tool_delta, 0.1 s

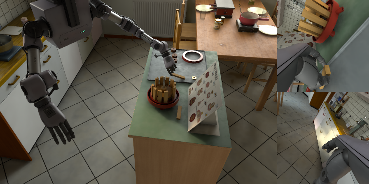R -341 747 588, 0 100 0, 72 0 -70, 96, tips 15 -12 123, 26 105 124, 5 106 125, -16 106 122, -40 102 103. L 235 1073 1387, 47 88 -7, 1 7 100, 11, tips 15 -29 125, 22 -66 125, 5 -44 71, -11 -40 64, -27 -38 58. Base. Camera 1929, -2 67 74, 100 3 0

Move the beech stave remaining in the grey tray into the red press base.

R500500500 L455492480500500500489t501496499i500503499m500500500r500499499 B500500500
